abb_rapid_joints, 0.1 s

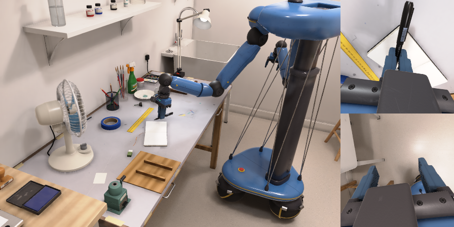R joints 34 -9 139 0 -105 22, 364 -410 861, 36 -24 -90, -80 -57 -16, 80. L joints 70 31 81 0 -107 -157, 270 730 820, 3 9 -100, -100 -4 -4, 9. Torso joints 584. Base. Camera -941 1589 1660, 70 -53 -48, -60 -80 2
T_ROB_R: MoveAbsJ [34.4,-8.7,139.2,0.1,-104.8,22.1], vmax, fine, tool0;
T_ROB_R: g_MoveTo 79.8;
T_ROB_L: MoveAbsJ [69.7,31.1,81.1,0.1,-106.8,-157.2], vmax, fine, tool0;
T_ROB_L: g_MoveTo 9.2;
Set_torso [584.1];
Set_base [0.0,0.0,0.0];

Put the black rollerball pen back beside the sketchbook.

T_ROB_L: MoveAbsJ [70.2,31.7,75.6,-2.2,-102.2,-158.4], vmax, fine, tool0;
T_ROB_L: g_MoveTo 0.2;
